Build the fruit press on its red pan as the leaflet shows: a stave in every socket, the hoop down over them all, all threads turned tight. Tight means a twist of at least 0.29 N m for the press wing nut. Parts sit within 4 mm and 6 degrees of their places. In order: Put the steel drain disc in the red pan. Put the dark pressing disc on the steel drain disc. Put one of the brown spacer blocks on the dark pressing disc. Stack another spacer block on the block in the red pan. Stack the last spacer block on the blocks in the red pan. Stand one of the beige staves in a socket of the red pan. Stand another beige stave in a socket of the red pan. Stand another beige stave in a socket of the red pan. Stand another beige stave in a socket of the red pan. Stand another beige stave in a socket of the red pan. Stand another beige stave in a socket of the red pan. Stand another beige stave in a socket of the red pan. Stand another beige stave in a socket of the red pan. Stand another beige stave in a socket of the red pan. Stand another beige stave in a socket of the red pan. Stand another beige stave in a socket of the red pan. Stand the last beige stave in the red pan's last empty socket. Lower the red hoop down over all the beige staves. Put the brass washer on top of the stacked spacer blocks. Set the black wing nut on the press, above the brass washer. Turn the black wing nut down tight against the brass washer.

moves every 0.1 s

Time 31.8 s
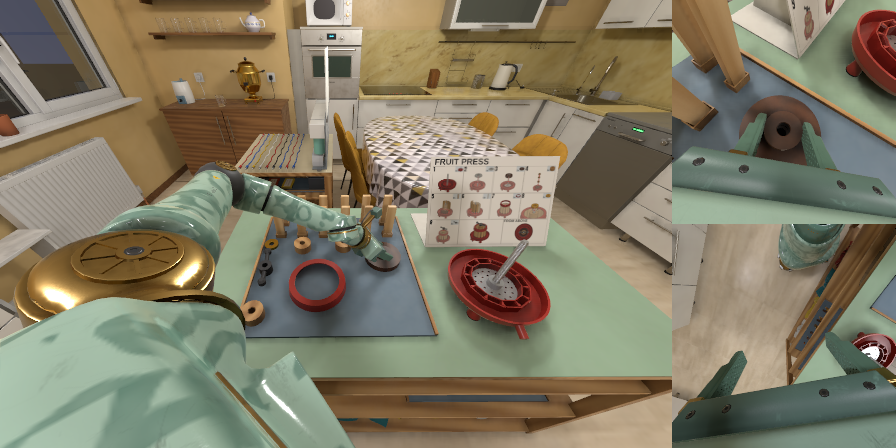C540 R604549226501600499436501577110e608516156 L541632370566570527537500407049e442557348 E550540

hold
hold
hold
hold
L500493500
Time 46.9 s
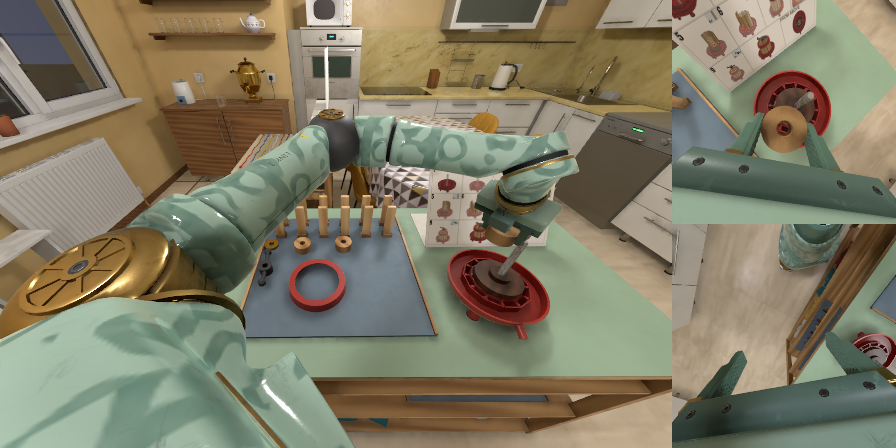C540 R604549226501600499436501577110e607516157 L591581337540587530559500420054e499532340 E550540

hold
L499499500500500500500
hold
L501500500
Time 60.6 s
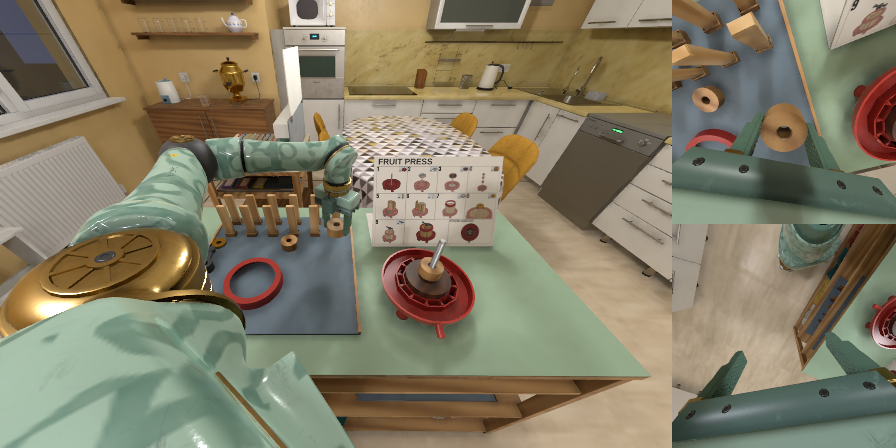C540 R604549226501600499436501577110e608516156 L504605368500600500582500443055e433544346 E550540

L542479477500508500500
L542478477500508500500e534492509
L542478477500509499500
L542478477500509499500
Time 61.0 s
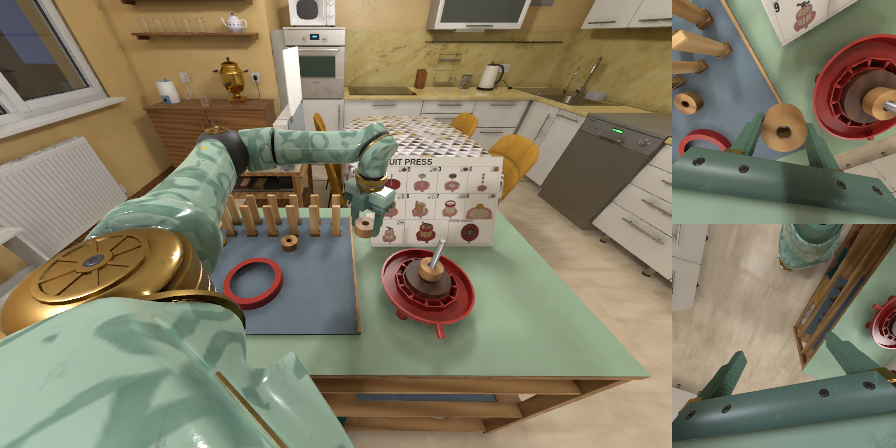C540 R604549226501600499436501577110e608516156 L523596358500600500574500432055e448542350 E550540

L542478477499508500500
L542478477499508500500
L541479477500509499500
L538480479500508499500
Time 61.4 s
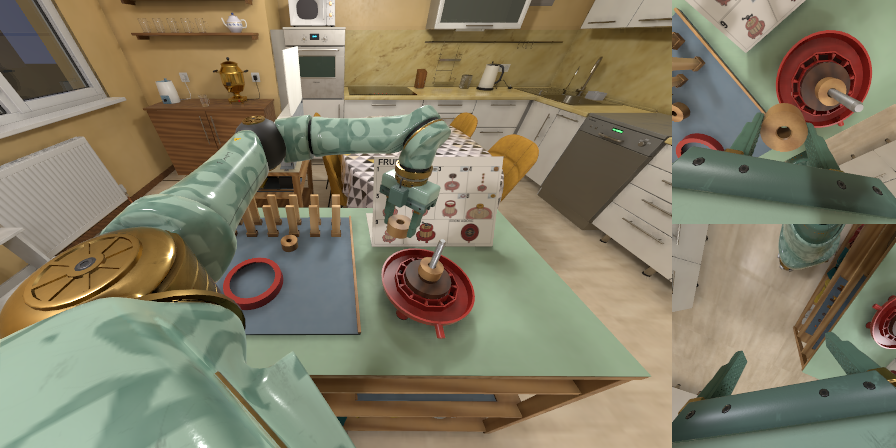C540 R604550226501600499436501577110e608516156 L541587347500600500564500423055e466537351 E550540

L533482482500506500500
L524487487500505500500
L514492492
L506496496500501499500
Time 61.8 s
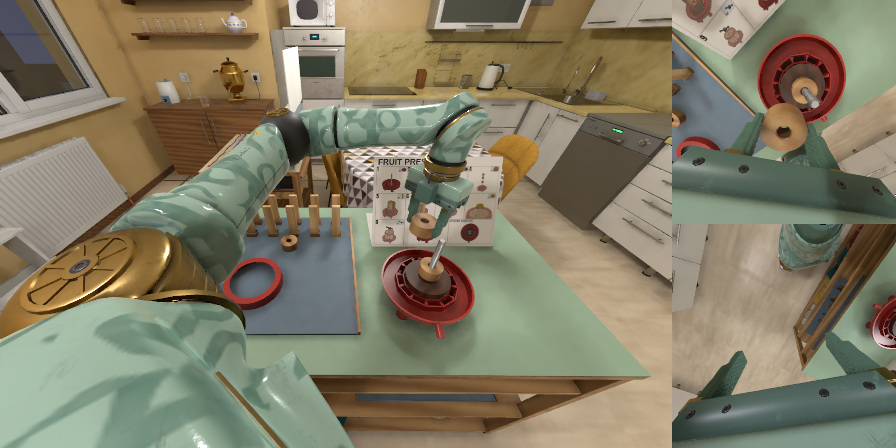C540 R604550226501600499436501577110e608516156 L550582342500600500560500420055e478534349 E550540

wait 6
L499500500
hold
hold
hold
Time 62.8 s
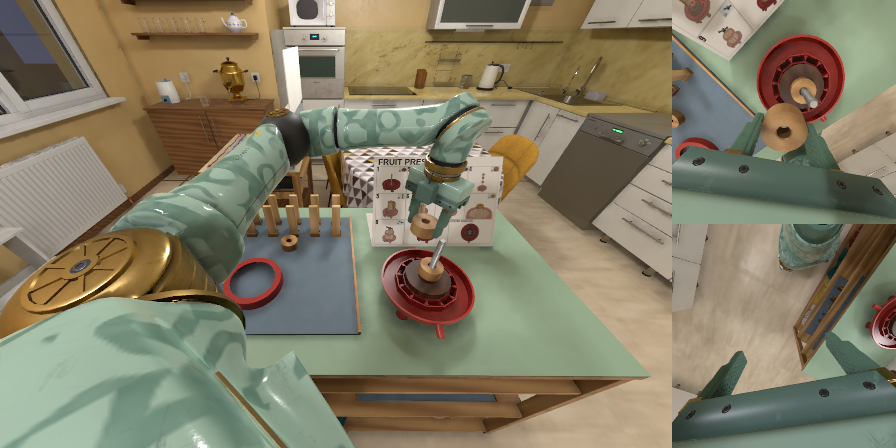C540 R604549226501600499436501577110e608516156 L550582342500600500560500420055e478534349 E550540

L505500498
L512501496
L520504493
L525505492501500500500
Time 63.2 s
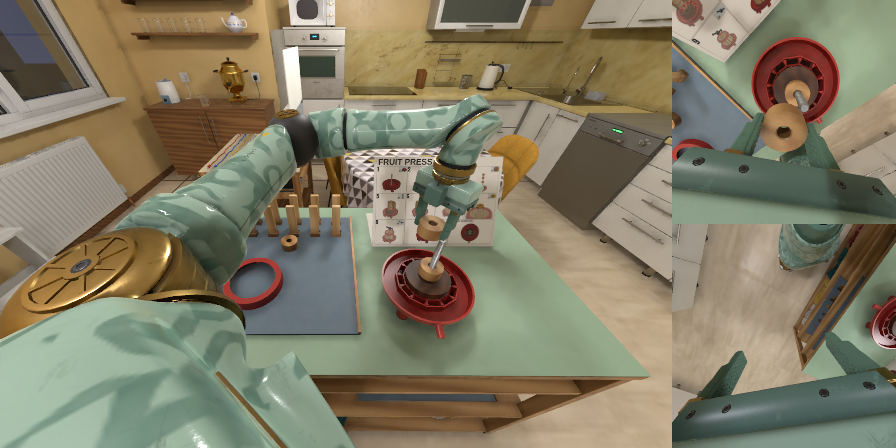C540 R604549226501600499436501577110e608516156 L555583341500600499560500420055e483534348 E550540

L521506493
L513508496
L505509498
L501510500
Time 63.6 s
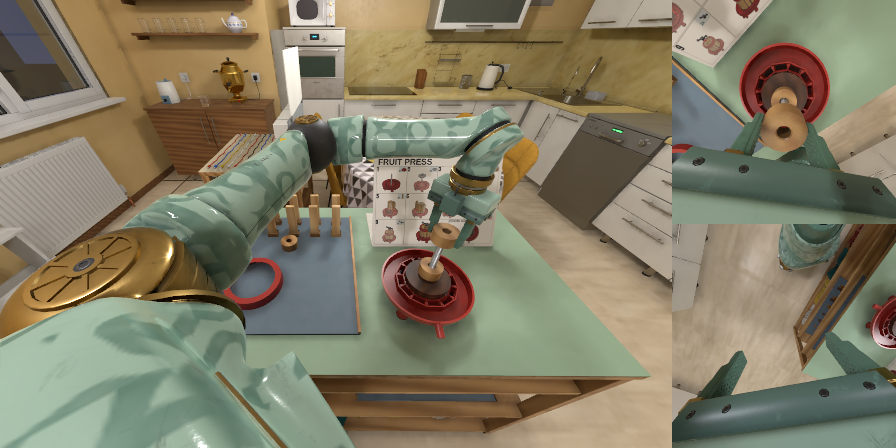C540 R604549226501600499436501577110e608516156 L561587339500600500560500420055e489536345 E550540

L499514500
L499519500
L499526500
L500531500
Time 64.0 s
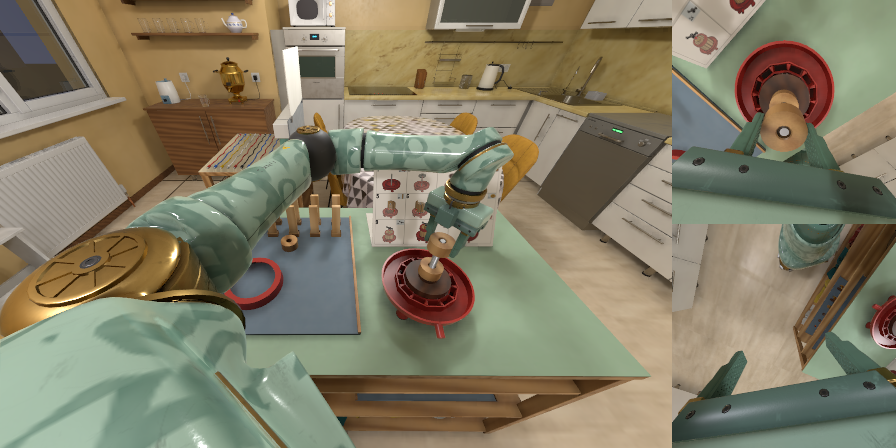C540 R604549226501600499436501577110e608516156 L561595339500600500560500420055e489541346 E550540

L500531500
L499527500
L499519499
L499512499
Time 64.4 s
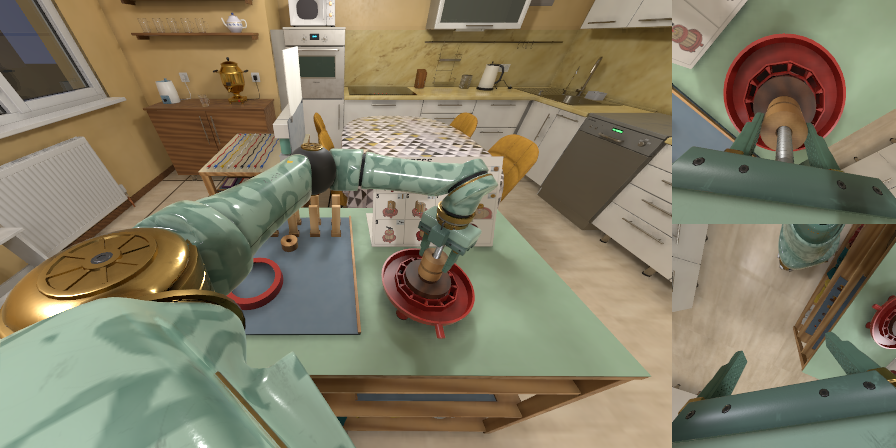C540 R604549226501600499436501577110e608516156 L561607339500600500560500420055e489548345 E550540

hold
L499501500
hold
hold
L500500500500500501525
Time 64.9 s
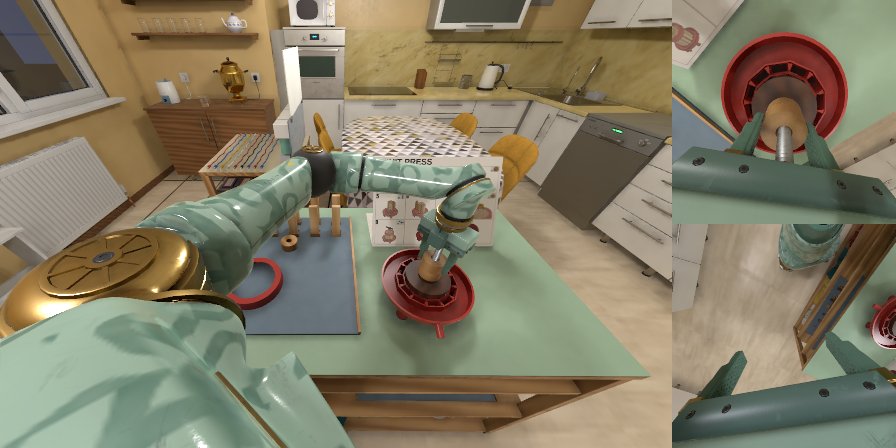C540 R604550226501600499436501577110e608516156 L561609339500600500560500420055e489548345 E550540

hold
L500500500500500500500
hold
L499499499
hold
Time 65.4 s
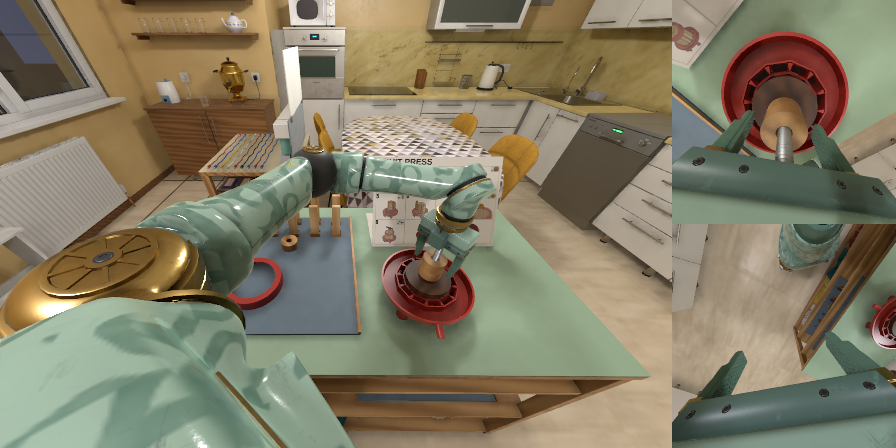C540 R604549226501600499436501577110e608516156 L561609339499600500560500420080e489548345 E550540

hold
hold
L500493500
L499484500
L496471501500499500500
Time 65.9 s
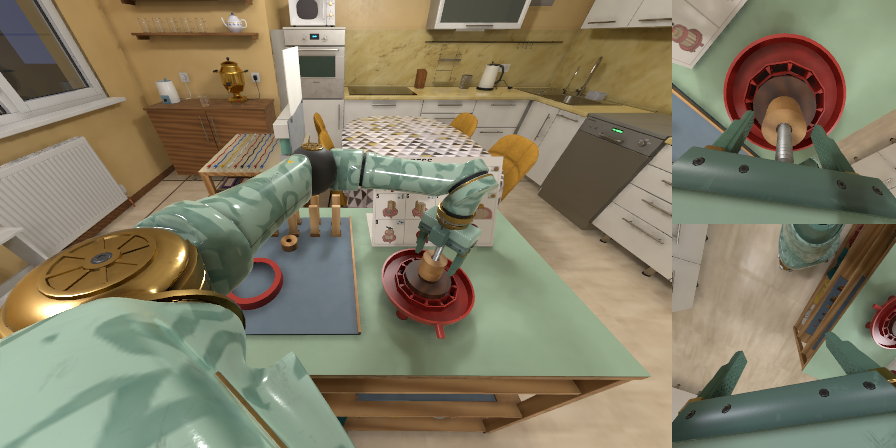C540 R604550226501600499436501577110e608516156 L561606339500600500560500420080e489547345 E550540

L491460503500497500500
L484455507500495500500
L476457510500493500500
L465476515499490500500
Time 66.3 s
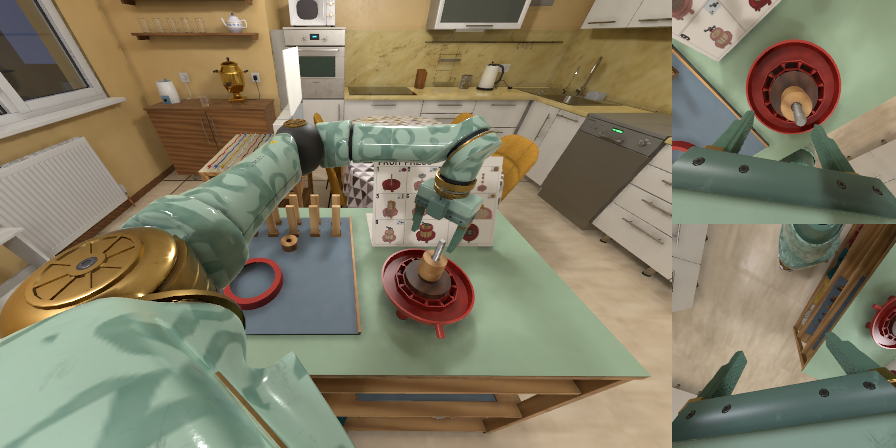C540 R604550226501600499436501577110e608516156 L555588342500600501565500424080e482537348 E550540

L455497519499487500500
L452513521500486501500
L452520521500486501500
L453523520500486501500
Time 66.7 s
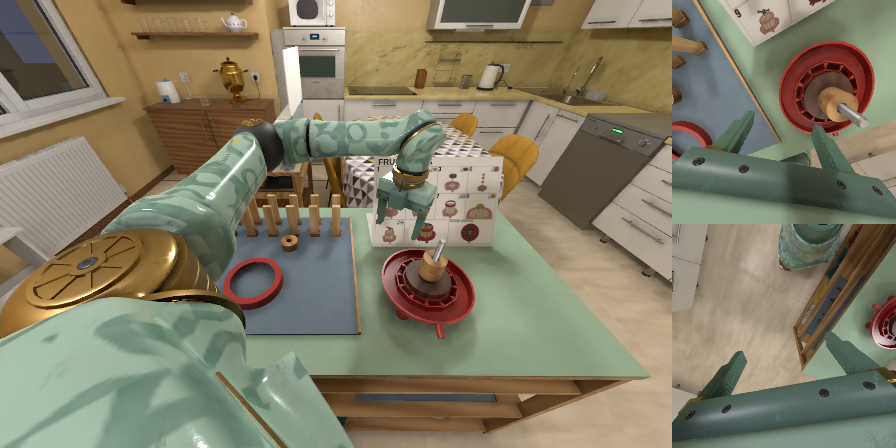C540 R604549226501600499436501577110e608516156 L535591351500600500579500439080e462539351 E550540

L453523520500486500500
L453523521500486500500
L454523521500486501500
L454522520500487501500
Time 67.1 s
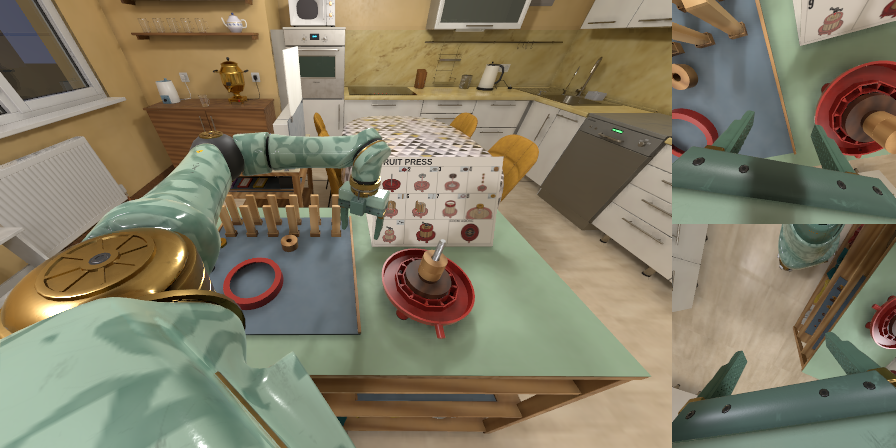C540 R604549226501600500436501577110e608516156 L515601360500600500590500457080e443544349 E550540

L454522520500487500500
L454522520500486500500
L453523520500486500500
L454522520501487500500
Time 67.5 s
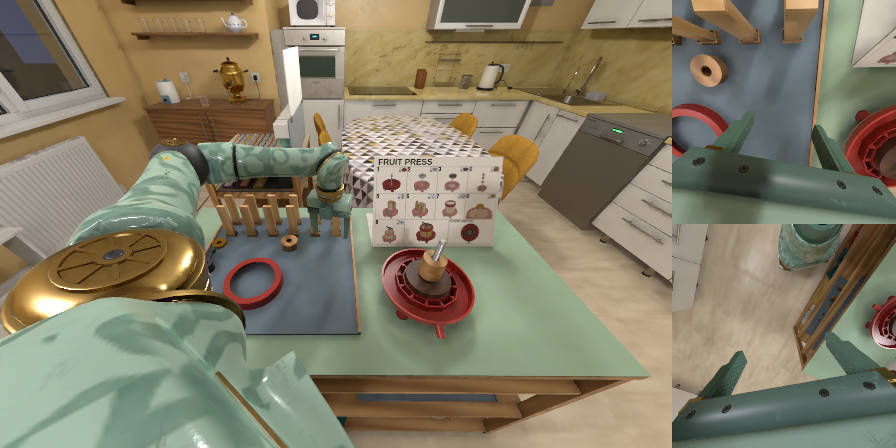C540 R604549226501600500436501577110e608516156 L495611369500600499597500477080e428545344 E550540

L454522520501487500500
L454522520500486500500
L454522520500486500500
L457520519501487501500
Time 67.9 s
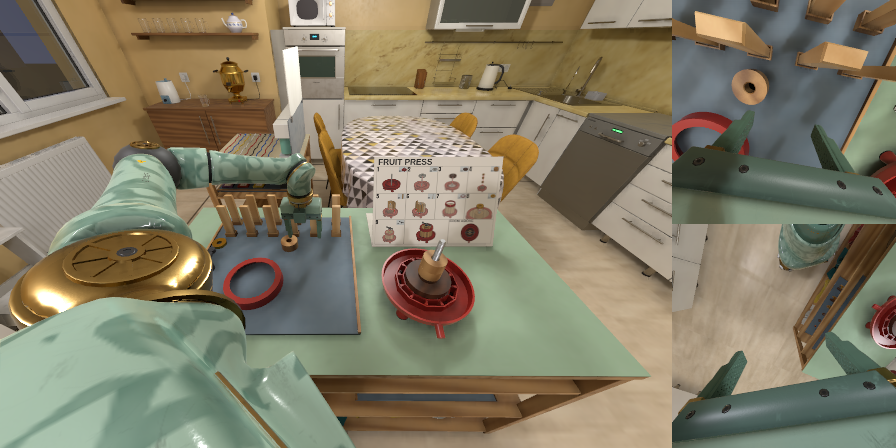C540 R604549226501600500436501577110e608516156 L475622379501600499600499498080e418544339 E550540

L462518517501489501500
L473513512500492500500
L483507507500495500500
L492503503
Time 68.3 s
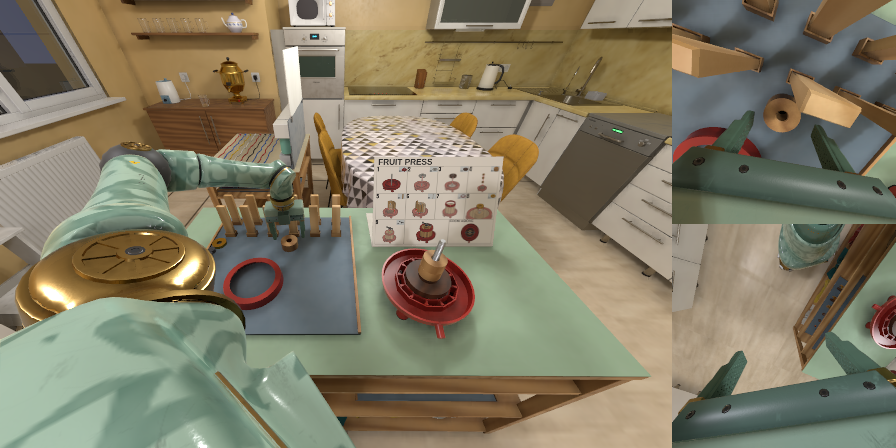C540 R604549226501600499436501577110e608516156 L462628384500600500599500511080e415544337 E550540

hold
hold
hold
hold
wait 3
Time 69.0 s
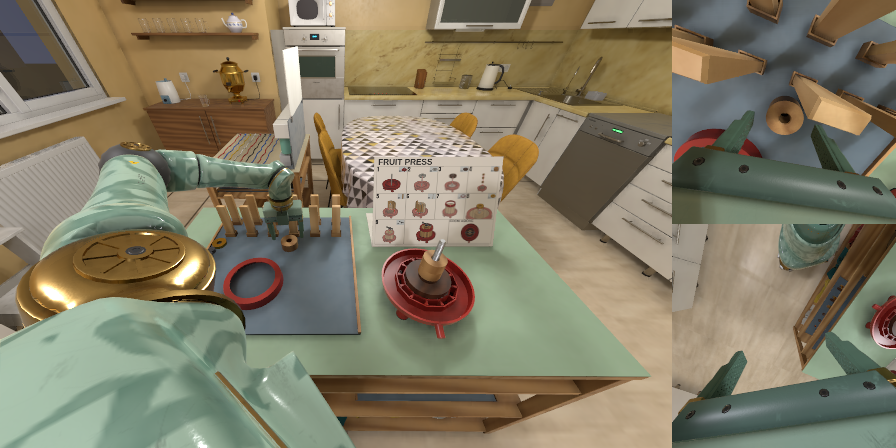C540 R604549226501600499436501577110e608516156 L462628385500600500599500511080e415544337 E550540

L501504500
L501510500
L500516500
L499518500
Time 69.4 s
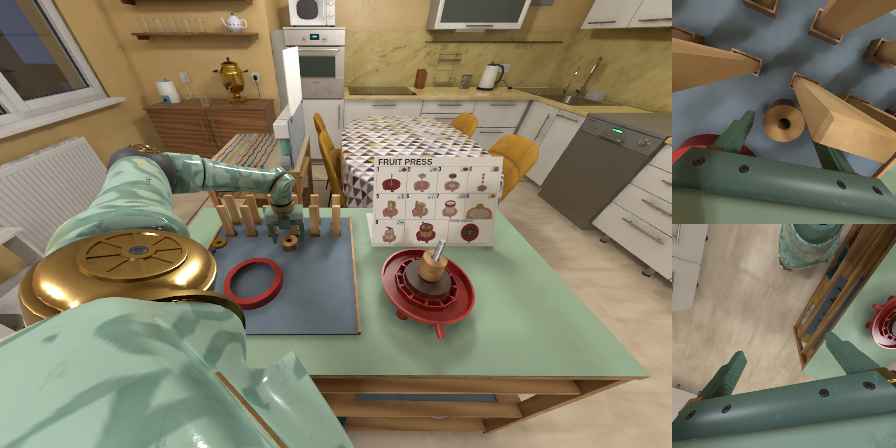C540 R604549226501600499436501577110e608516156 L462633385500600500599500511080e417545338 E550540

L500515499
L500510499
L500505500
hold
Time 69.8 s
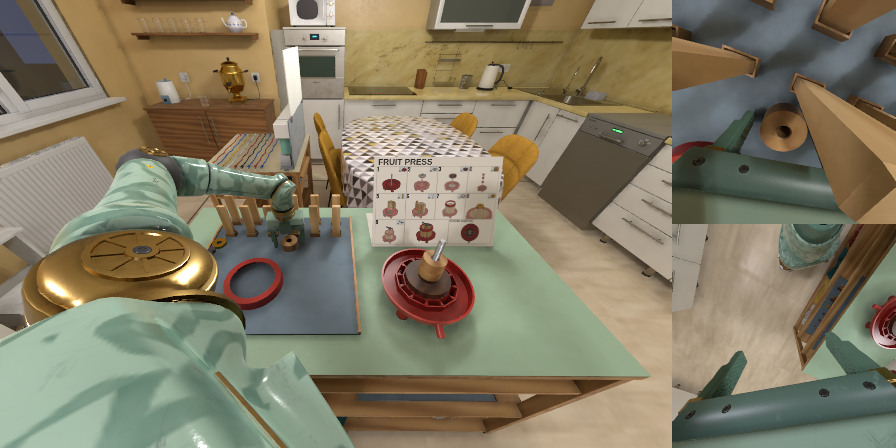C540 R604549226501600499436501577110e608516156 L462637385500600500599500511080e418547339 E550540

hold
L500500499500500500460
L500500499500500500460
L500499500500500500460
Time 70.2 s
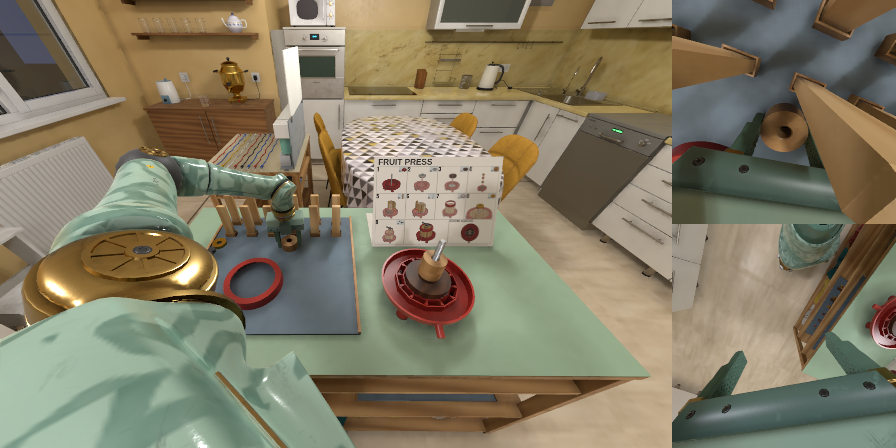C540 R604549226501600499436501577110e608516156 L462637384500600500599500511054e418547339 E550540

L500499500500500500490
L500499500500500500490
L499500500500500500490
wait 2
L500499499
hold
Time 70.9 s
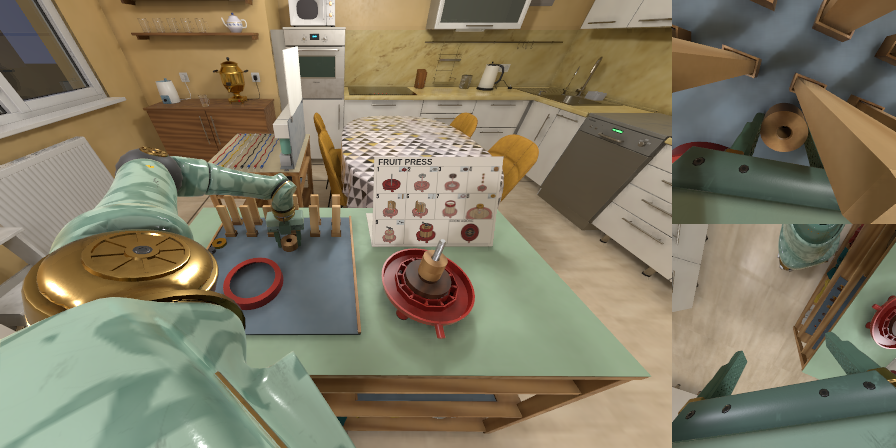C540 R604549226501600499436501577110e608516156 L462638384500600500599500511054e418547339 E550540

L500499500
hold
hold
L500494500
L502487499500499500500
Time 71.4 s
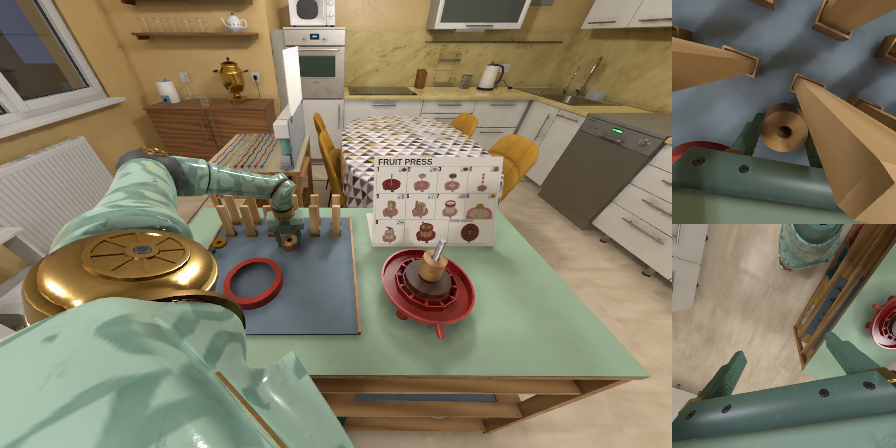C540 R604549226501600499436501577110e608516156 L462637385500600500599500511054e418546339 E550540

L512481496500496500500
L524477493500493500500
L536477490500490500500
L543478488500488500500
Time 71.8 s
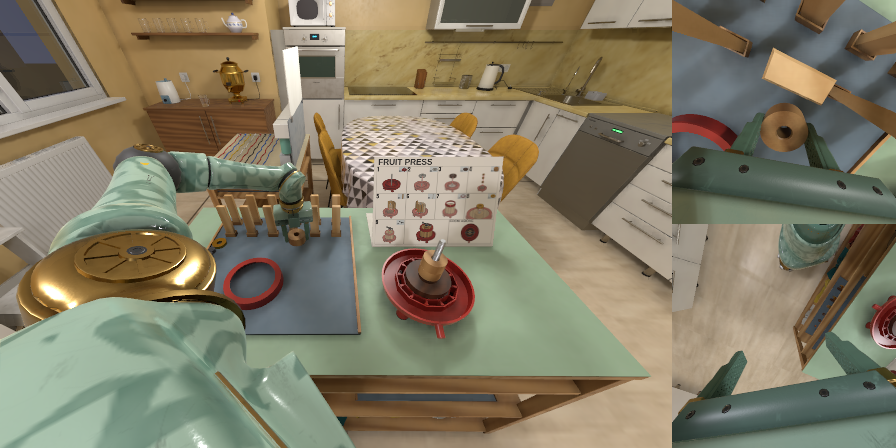C540 R604549226501600499436501577110e608516156 L472627382500600500598500521054e419546340 E550540

L546479487500488500500
L546479488500488500500
L546479488500487500500e524499512
L546479487500487499500
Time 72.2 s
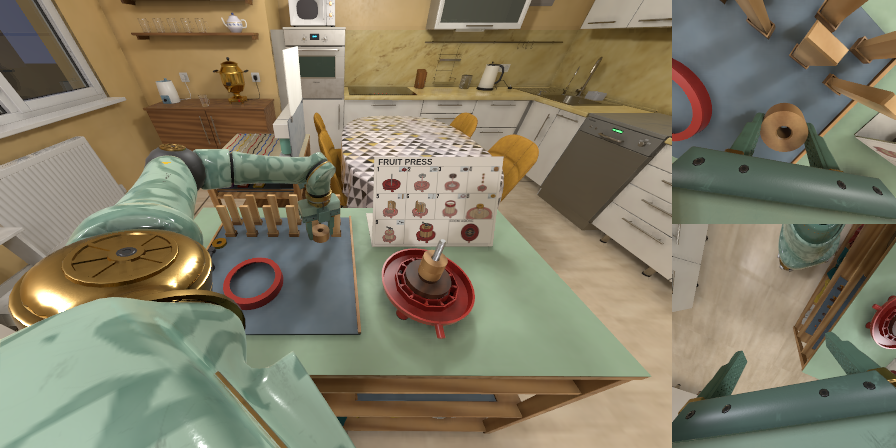C540 R604549226501600499436501577110e608516156 L492618376500600500592500540054e429547345 E550540

L545478487500488499500
L545478487499488500500
L545478487499487500500
L546479488500487500500
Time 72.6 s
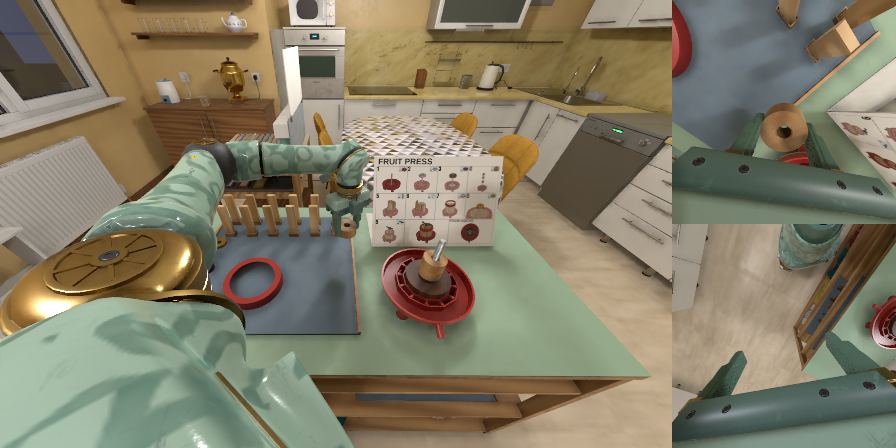C540 R604549226501600499436501577110e608516156 L512608370500600500582500557054e443546349 E550540

L546479488500488500500
L545479487500488500500
L545478487501488499500
L545478487501487499500
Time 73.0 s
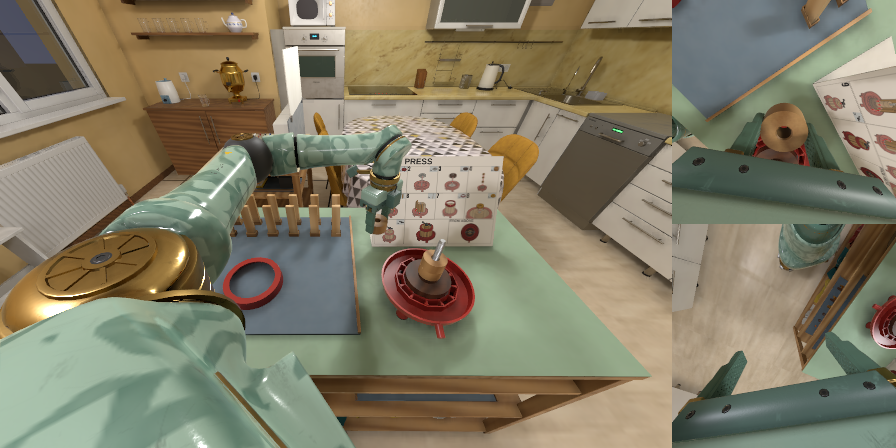C540 R604549226501600499436501577110e608516156 L532599365500600500570500571054e460544351 E550540

L545478488500487500500
L545479487500488500500
L545479487500488499500
L544479488500488499500
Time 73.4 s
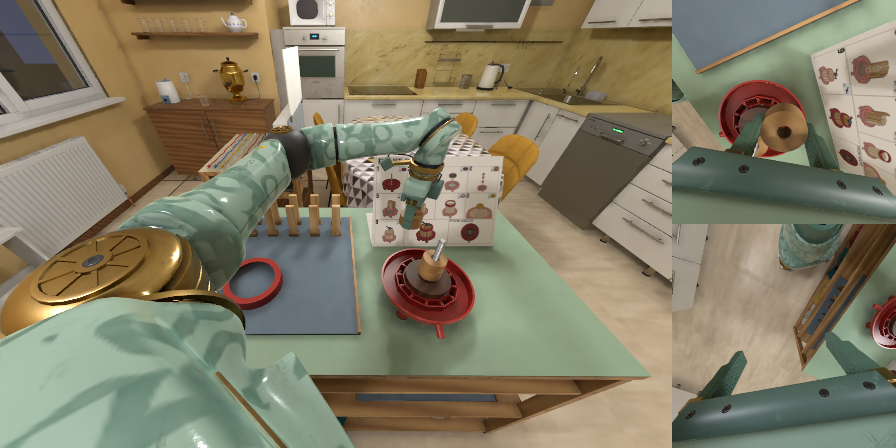C540 R604549226501600499436501577110e607516156 L552590359500600500555500584054e480541349 E550540

L541480488501488500500
L536483490501490500500
L525488493500493499500
L515492496500496499500
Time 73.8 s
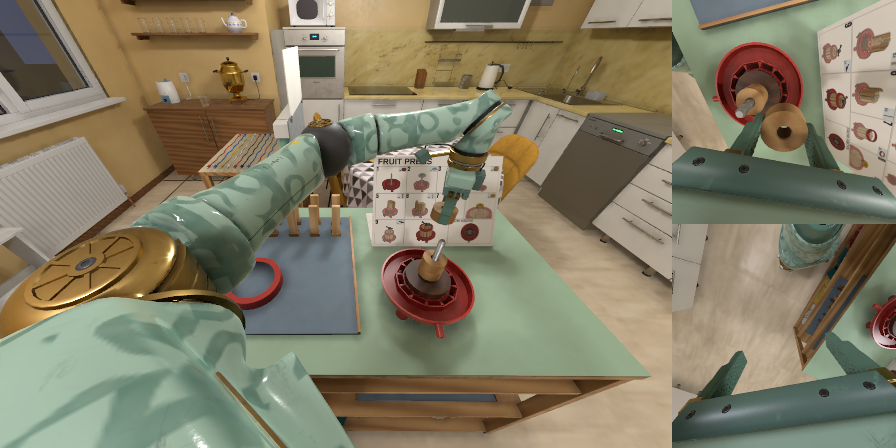C540 R604549226501600499436501577110e607516157 L567583355500600500542501591054e496536342 E550540

L506496498
hold
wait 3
L499500500
hold
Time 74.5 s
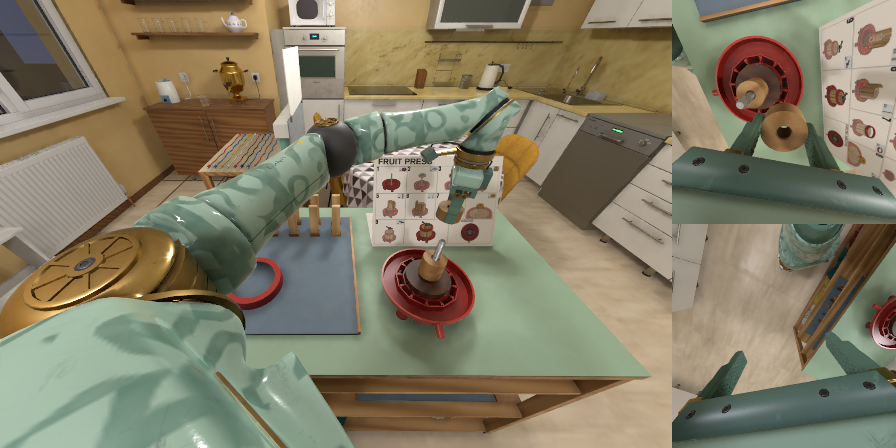C540 R604549226501600499436501577110e607516156 L569582354500600500541500591054e498536341 E550540

L499499500
L499499500
hold
L499500499
L497500495
L495501489
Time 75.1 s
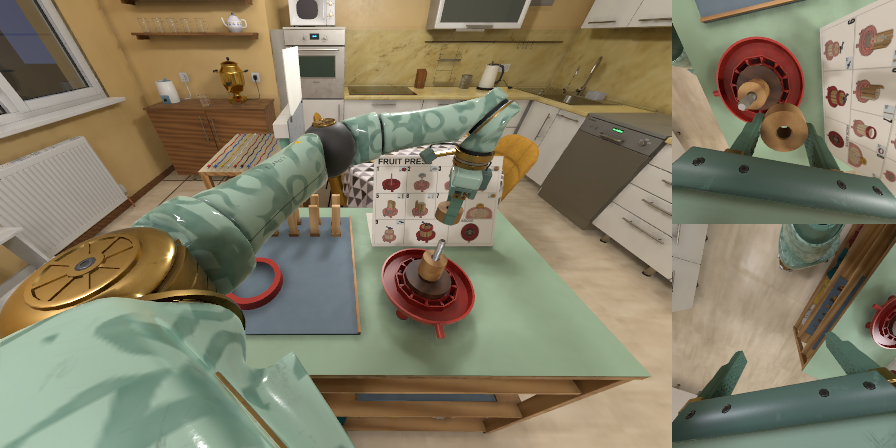C540 R604549226501600499436501577110e607516156 L568582353500600500540500591054e497536342 E550540

L491502479
L487503472
L487504471
L489504475
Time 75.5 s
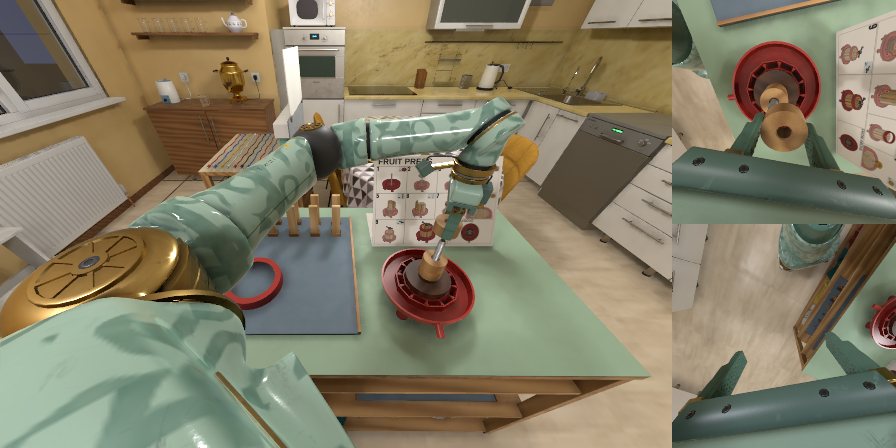C540 R604549226501600499436501577110e608516156 L563584342500600500541500591054e491539345 E550540

L493506484
L496508492
L499509497
L499511499
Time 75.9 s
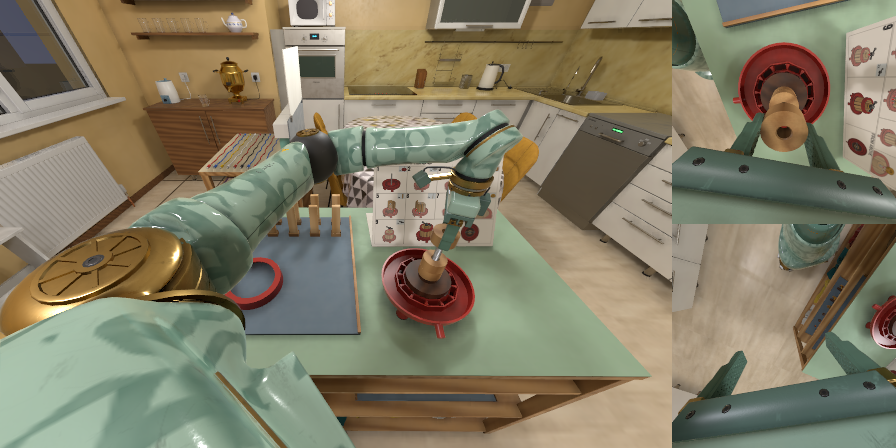C540 R604549226501600499436501577110e608516156 L562588339500600500541500591054e490541345 E550540

L499516500
L500521500
L500524500
L500523500
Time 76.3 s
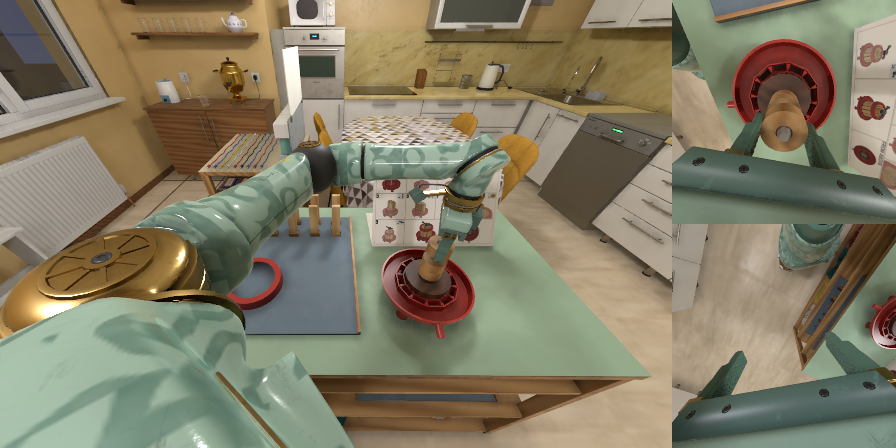C540 R604549226501600499436501577110e607516156 L562598339500600499540501591054e489546345 E550540

L499517500
L499510500
L499504500
hold
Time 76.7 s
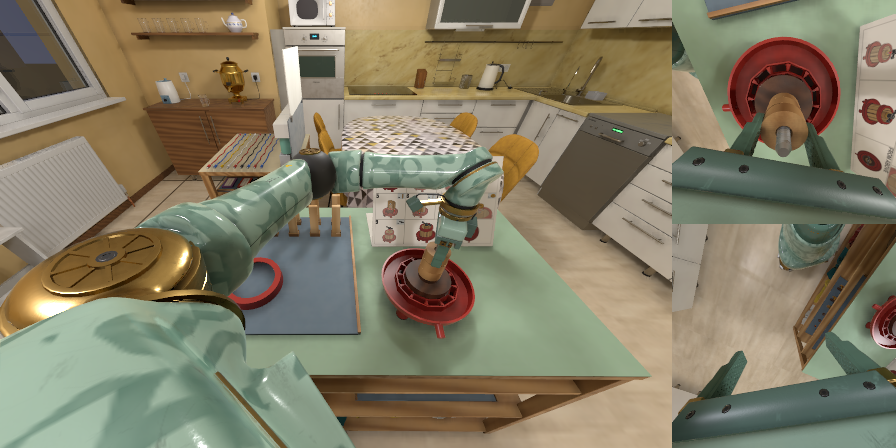C540 R604549226501600499436501577110e608516156 L562602339500600500540500591054e489550345 E550540

L500500499
hold
L500500500500500500525
hold
hold
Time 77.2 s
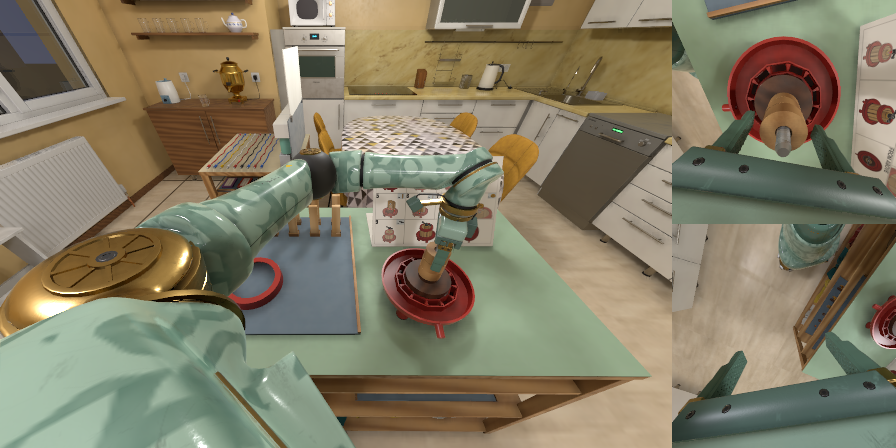C540 R604549226501600499436501577110e608516156 L562602339500600500541500591079e489550345 E550540

hold
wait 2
L499493499
L498486500
L493478506500499500500
